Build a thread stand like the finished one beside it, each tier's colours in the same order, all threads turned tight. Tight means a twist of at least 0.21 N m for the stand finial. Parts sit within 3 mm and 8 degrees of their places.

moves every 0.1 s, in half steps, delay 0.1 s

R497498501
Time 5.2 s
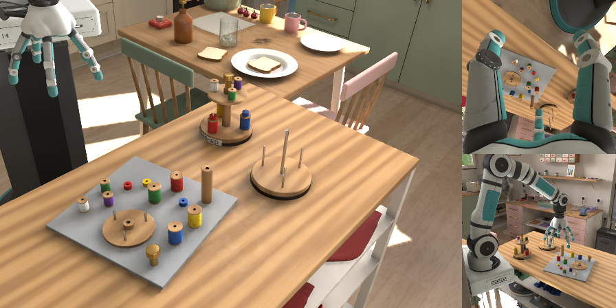C536 R407614479500600500588500548158t500410647i585472647m553573647r447573647l415472647e360503555

B503503500
B510512500
B520523500
B529533500
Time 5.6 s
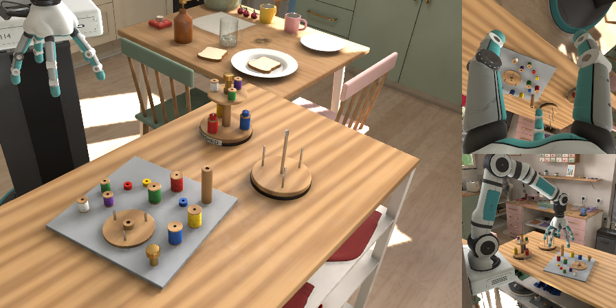C536 R410613478500600500588500548158t500410647i585472647m553573647r447573647l415472647e363503555

B535540499
B537544499
B537543500
B534539500
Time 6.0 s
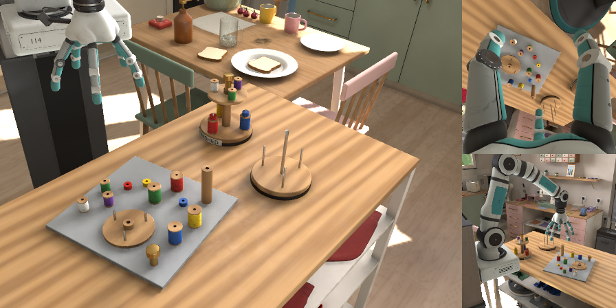C536 R434614473500600500588500548158t500410647i585472647m553573647r447573647l415472647e384503550

B528532500
B520523500
B510512500
hold
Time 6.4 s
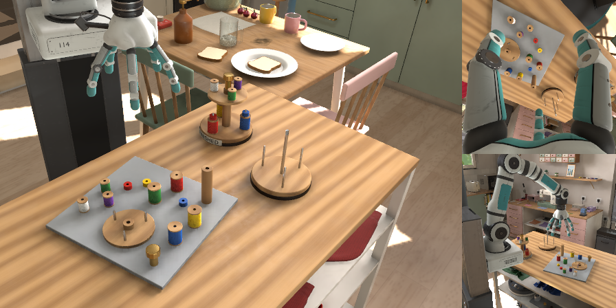C536 R451614469499600500588500548158t500410647i585472647m553573647r447573647l415472647e402502546

hold
hold
hold
hold
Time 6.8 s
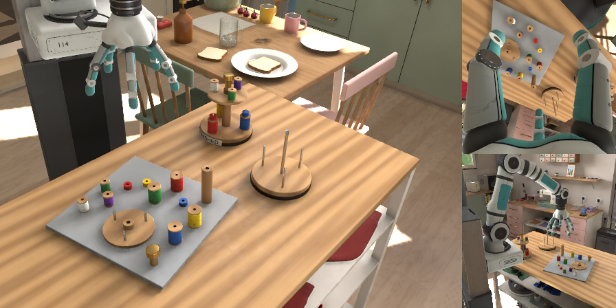C536 R450614470500600500588500548158t500410647i585472647m553573647r447573647l415472647e403502546

hold
hold
hold
R512500496500504500500t500502500i498501500m499498500r501498500l502501500
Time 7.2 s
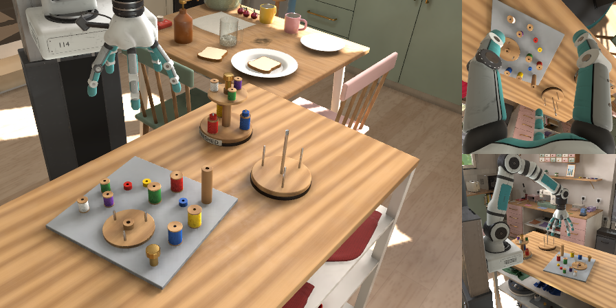C536 R450614469500600500588500548158t500410647i585472647m553573647r447573647l415472647e404503546

R530504490500510500500t500505500i495502500m497496500r503496500l505502500
R541506488500518500500t500509500i492503500m495493500r505493500l508503500
R543506487500528500500t500510500i491503500m494492500r506492500l509503500
R541504488498534499500t500510500i490503500m494492500r506491500l510503500
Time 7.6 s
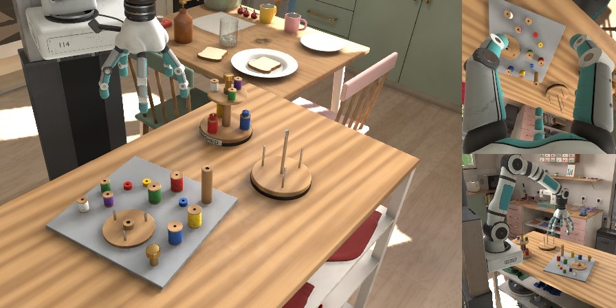C536 R458615467499600500592501538149t500417647i579475647m549567647r451567647l421475647e407504542

R538504488498536499500t500507500i490503500m494491500r506491500l510503500
R538504488501536498500t500506500i490503500m494491500r506491500l510503500
R539506487501534498500t500505500i490503500m494491500r507491500l510503500
R539506487498534499500t500506500i490503500m493491500r507491500l510503500
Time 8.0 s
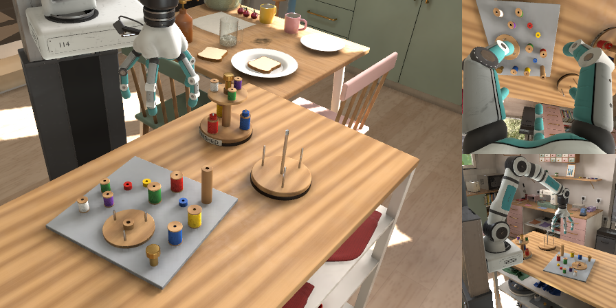C536 R467616464499600501599500512125t500427647i567478647m541556647r459556647l433478647e412507538

R538506488498536499500t500507500i490503500m493491500r507491500l510503500
R538506488501536498500t500508500i489503500m493491500r507491500l511503500
R538508488501536498500t500508500i491503500m497497500r503497500l509503500
R538512488498534499500t500508500i496502500m497496500r503496500l504502500
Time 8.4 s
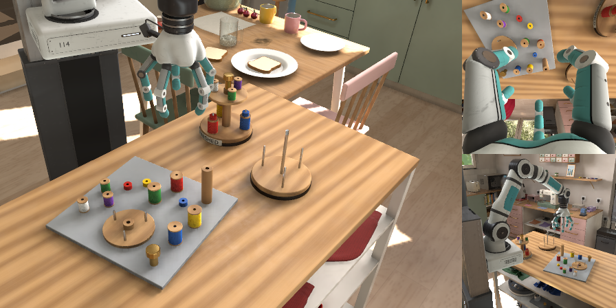C536 R476618461500600501599500485102t500436647i555482647m533546647r467546647l445482647e418510533

R537514490498534499500t500509500i497501500l503501500
R535516489500536500500t500500499i495502499m497495499r503495499l505502499
R533518488500536500500t500511498i479507495m487482495r513482495l521507495
R530524490498534499500t500502500i500500499m500499500r500500499l500500499
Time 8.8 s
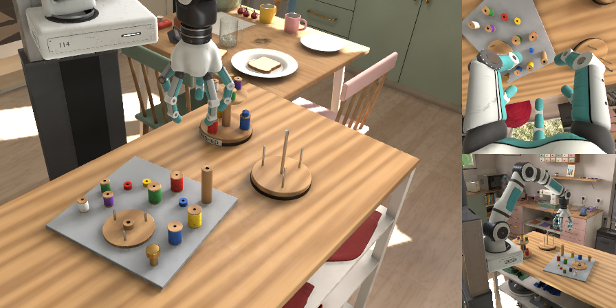C536 R484622459499600500591501459091t500443647i549484646m531542646r470542646l451484646e423515529

R526530493498534499500t500503501i505498501m503504501r497504501l495498501
R520536494498530499500t500499501
R515540495501522498500
R507534497501512498500
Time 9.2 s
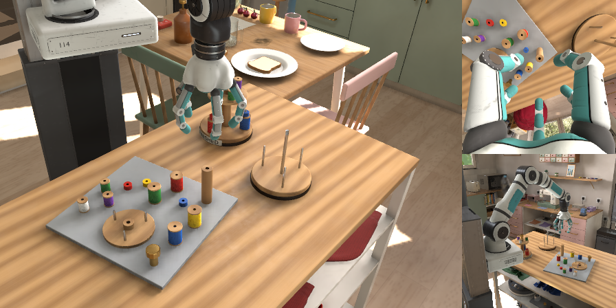C536 R490629457499600500579500439089t500447647i549484647m531542647r470542647l451484647e429520525

R501524498
R497512501
hold
hold
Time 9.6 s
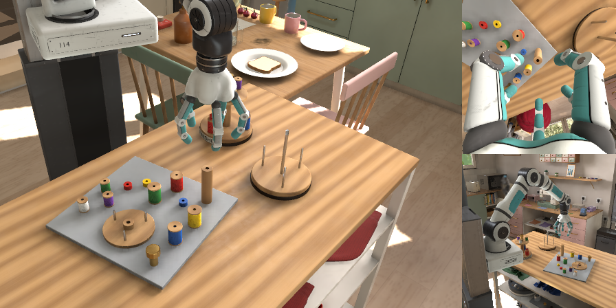C536 R491634456500600500577500436090t500447647i550484647m531543647r469543647l450484647e431522523

hold
hold
hold
R494496501
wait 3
R496516502t500504500i497501500m498497500r502497500l503501500
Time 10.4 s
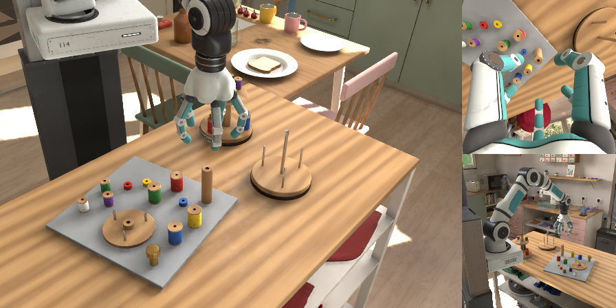C536 R491634456500600500577500436090t500447647i550484647m531543647r469543647l450484647e431522523

R493538503t500507500i493502500m496494500r504494500l507502500
R493562503t500510500i490503500m494492500r506492500l510503500
R493578503t500511500i489504500m493491500r507491500l511504500
R494588501t500511500i489504500m493490500r507490500l511504500
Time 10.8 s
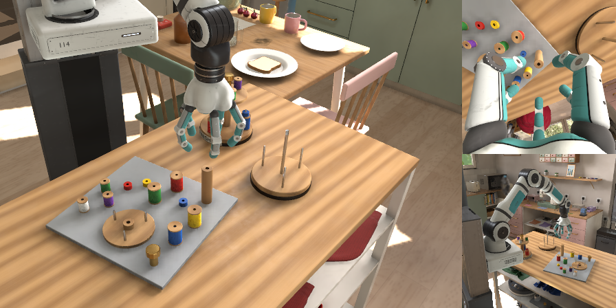C536 R490642457500600500577500436078t500454647i545485647m528538647r472538647l455485647e432525521

R496590502t500511500i489504500m493490500r507490500l511504500
R497578501t500511500i488504500m493490500r507490500l512504500
R497562501t500506500i494502500m496495500r503495500l506502500
R497544501t500505500i495502500m497496500r503496500l505502500
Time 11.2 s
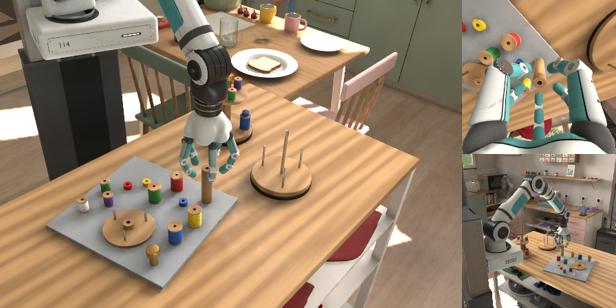C536 R490661457500600501577501436050t500467647i532490647m520527647r480527647l468490647e437533515

R497528501t500508497i490503496m494492496r506491496l510503496
R497512501t500501500i498501500m499498500r501498500l502501500
R497502501t500499500
hold
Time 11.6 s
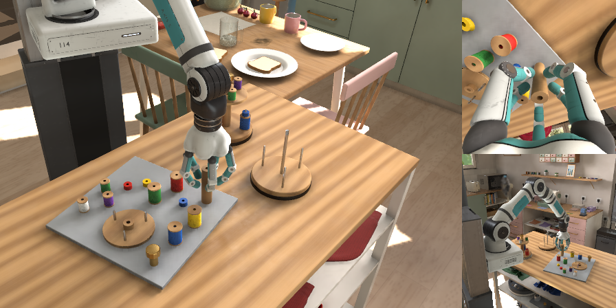C536 R490668457500600500577500436034t500475646i524492645m515520645r485520645l476492645e439537513

hold
Rt500504500i497501500m498497500r503497500l503501500
Rt500505500i495501500m496496500r504496500l505501500
Rt500505500i495501500m496496500r504496500l506501500
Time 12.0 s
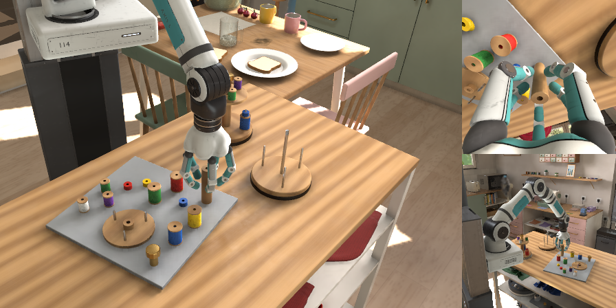C536 R490669457500600500577500436036t500474647i525492647m516521647r484521647l475492647e439537513

Rt500505500i495502500m496495500r504495500l506502500
Rt500505500i495502500m497495500r503495500l506502500
Rt500505500i494502500m497495500r503495500l506502500
Rt500505500i494502499m496495499r504495499l506502499
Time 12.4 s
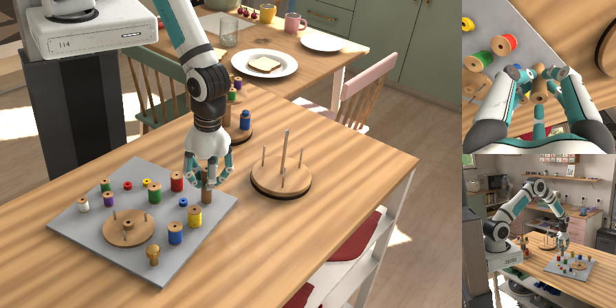C536 R490668457500600500577500436024t500480647i520494647m512516647r489516647l481494647e439537513

Rt500502499i496501498m497496498r503496498l504501498
Rt500506496i490503494m494491494r506492494l510503494
Rt500510494i485505491m491487491r509487491l515505491
R497488501t500511494i484506491m490486491r509487491l516505491
R497468501m491487491
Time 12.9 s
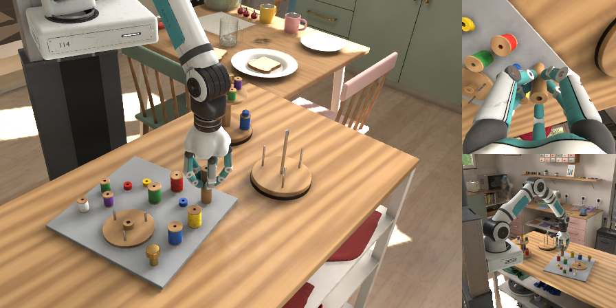C536 R490669457500600500577500436020t500481646i518494647m510515647r490514647l483494647e439537513

R502444504
R509424508
R525412516
R544410525
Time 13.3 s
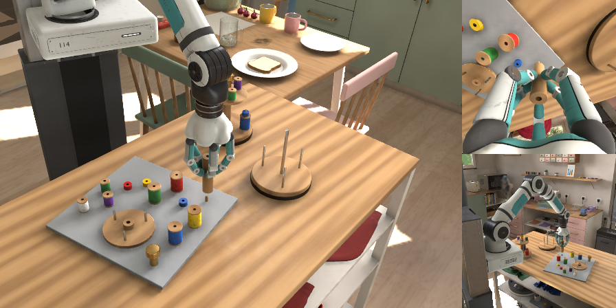C536 R491658458500600500577500436020t500481646i518494647m510515647r490514647l483495647e437531517

R559418534
R569428541
R577438543
R582444546
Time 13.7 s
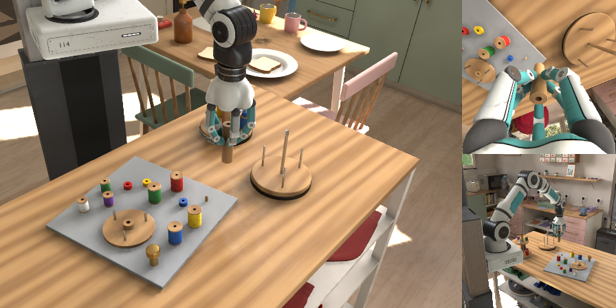C536 R503640464500600500577500436020t500481646i518494647m510515647r490514647l483494647e438526524

R584450547
R584454547
R579460544m493487492r509488492l516504491
R571466542
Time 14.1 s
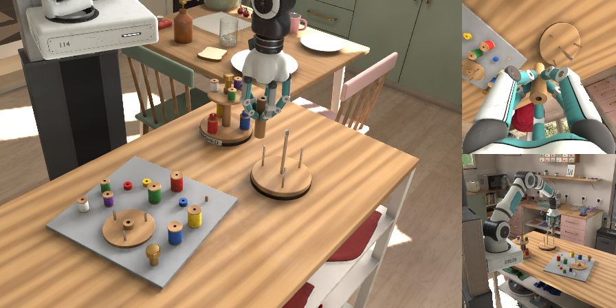C536 R522630474500600500577500436020t500481646i518494647m510515647r490514647l483494647e445529529

R559480534
R542500526
R525514516
R511522509
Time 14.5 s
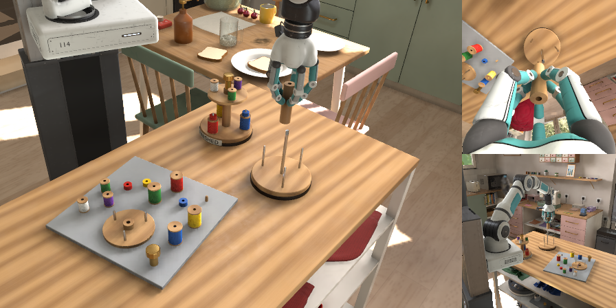C536 R536626482499600500577500436020t500481646i518494647m510514647r490514647l483494647e451534531

R501518503
R497508501
hold
hold
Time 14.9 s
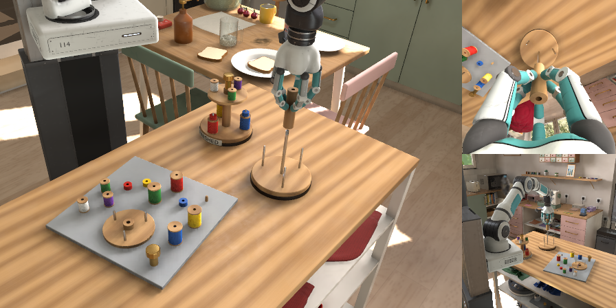C536 R538630483500600500577500436020t500481646i518494647m510514647r490514647l483494647e453536531

R496502500
R496510500
R496514500
R497514501
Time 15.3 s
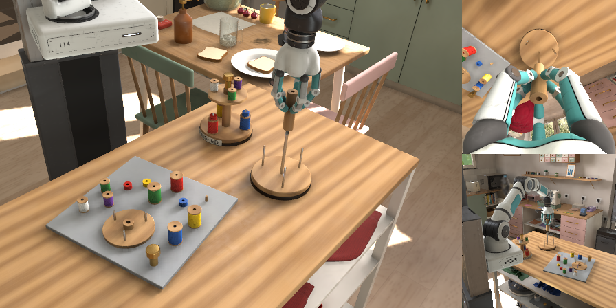C536 R538632483500600500577500436020t500481646i518494647m510514647r490514647l483494647e453536531

R497512501
R497508501
hold
R496500502
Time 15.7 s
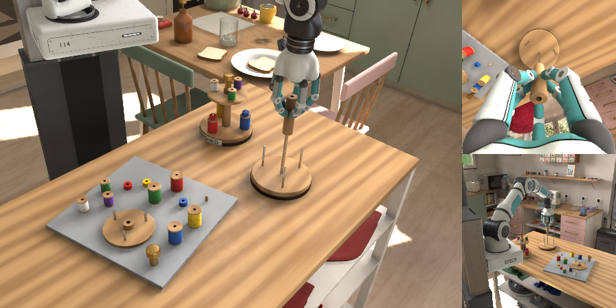C536 R538634482500600500577500436020t500481646i518494647m510514647r490514647l483494647e454537531

Rt500511494m493487492r509489492l516503491
hold
R497498501
R497514501
